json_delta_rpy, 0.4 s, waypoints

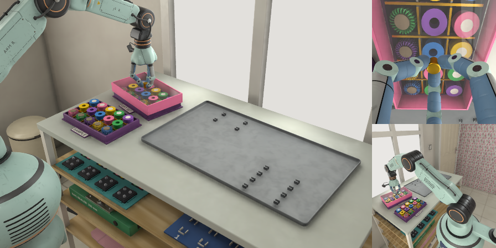R -56 -641 81, 1 -1 -100, -64 -77 0, 12, tips 0 -14 146, 12 7 146, -12 7 146. Base. Camera -1076 319 737, 56 -65 -52, -77 -64 -2

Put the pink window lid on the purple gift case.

{"arm": {"position": {"x": 0.0, "y": 0.0, "z": -14.0}, "rotation": {"roll": 0.0, "pitch": 0.0, "yaw": -0.5}, "grip": 0.13, "thumb": {"thumb_x": 0.0, "thumb_y": 24.7, "thumb_z": -14.9}, "index": {"index_x": -29.5, "index_y": -17.0, "index_z": -24.6}, "middle": {"middle_x": 30.0, "middle_y": -17.1, "middle_z": -24.0}}, "base": {"forward": -0.8, "left": 0.0, "turn_left": 0.0}}
